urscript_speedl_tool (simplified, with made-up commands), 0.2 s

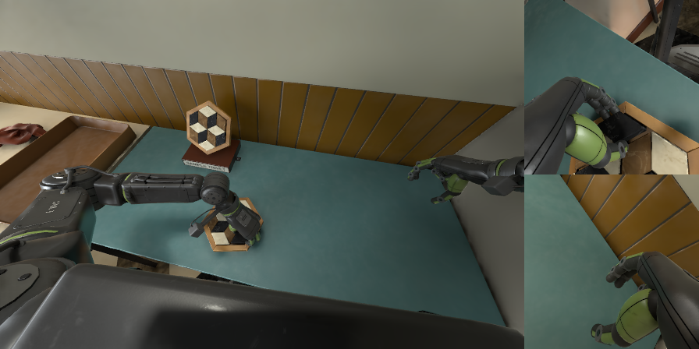R 444 409 249, 0 100 -1, -23 1 97, 61, tips 15 9 124, 24 84 126, 7 85 125, -10 40 66, -21 39 59. L -65 583 170, -17 98 4, -87 -17 47, 35, tips 15 -21 124, 24 -70 126, 6 -71 125, -10 -42 56, -22 -41 51. Base. Head 7 54. Camera 625, 0 81 58, 100 0 0

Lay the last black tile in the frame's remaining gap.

right: speedl(in_tool([0.000, 0.000, 0.000, 0.00, 0.00, 0.00]), a=5)
right: rq_move(94)
right: set_thumb([0.000, 0.000, 0.000])
right: set_index([0.000, 0.000, 0.000])
right: set_middle([0.000, 0.000, 0.000])
right: set_ring([0.000, 0.000, 0.000])
right: set_little([0.000, 0.000, 0.000])
left: speedl(in_tool([0.005, -0.006, 0.017, 0.00, 0.00, 0.00]), a=5)
left: rq_move(203)
left: set_thumb([0.000, 0.000, 0.000])
left: set_index([0.000, 0.000, 0.000])
left: set_middle([0.000, 0.000, 0.000])
left: set_ring([0.000, 0.000, 0.000])
left: set_little([0.000, 0.000, 0.000])
set_base([0.000, 0.000, 0.00])
set_head([0.00, 0.00])
